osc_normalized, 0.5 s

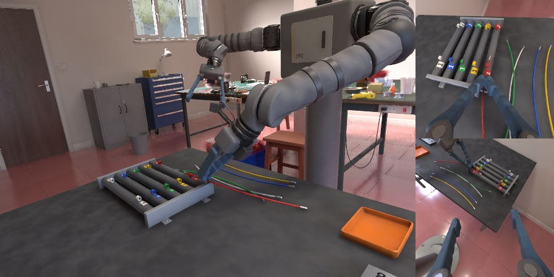R 512 -178 191, 58 37 -73, 73 -64 25, 124. L 744 123 56, 31 -61 -73, -95 -21 -22, 0. Camera 1086 655 339, -54 -79 -28, -81 58 -9

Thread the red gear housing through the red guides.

[0.000, 0.000, 0.000, 0.000, 0.000, 0.000, -1.00, 0.032, -0.170, -0.003, -0.002, 0.006, -0.091, 1.00]
